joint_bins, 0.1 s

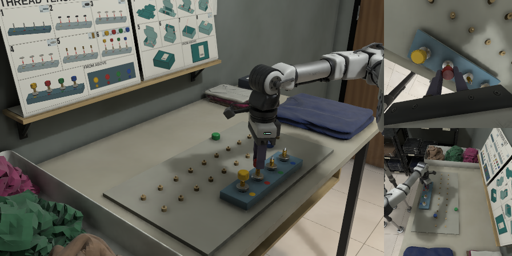R joints 59 91 -90 139 -90 89 -154, 555 60 94, 1 0 -100, 81 -59 0, 26. Torso joints 635. Base. Camera -42 793 597, 70 -59 -40, -64 -77 0

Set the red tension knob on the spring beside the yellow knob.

129 129 129 128 129 127 171 38 128 128 128 128
